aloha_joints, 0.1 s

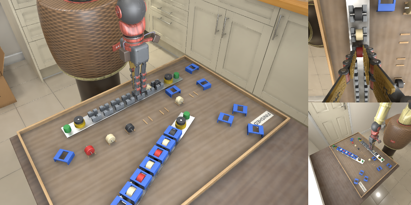R joints 20 16 47 98 0 19 83, 457 -156 58, -1 0 -100, 97 -24 -1, 16. Torso joints 367. Base. Camera 940 -641 599, -48 57 -67, 78 63 -2
[0.352, 0.286, 0.817, 1.716, 0.003, 0.324, 1.457, 0.12, 0.367, 0.000, 0.000, 0.000]

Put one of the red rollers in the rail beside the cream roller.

[0.352, 0.287, 0.816, 1.715, 0.003, 0.325, 1.457, 0.22, 0.367, 0.000, 0.000, 0.000]
